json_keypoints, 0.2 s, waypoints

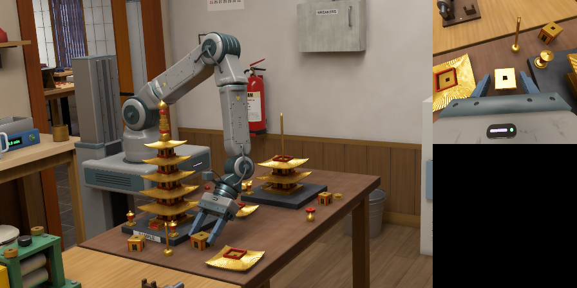R 452 -240 30, -15 -69 -71, -98 21 0, 65. Base. Camera 1373 -1442 631, -56 80 -22, 82 57 -6
{"arm": {"points": [469.9, -157.4, 115.6, 493.6, -248.7, 30.2, 410.8, -231.3, 30.5]}, "base": [0.0, 0.0, 0.000]}

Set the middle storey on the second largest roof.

{"arm": {"points": [469.8, -157.3, 115.8, 489.1, -247.6, 30.3, 415.0, -232.1, 30.7]}, "base": [0.1, 0.0, 0.000]}
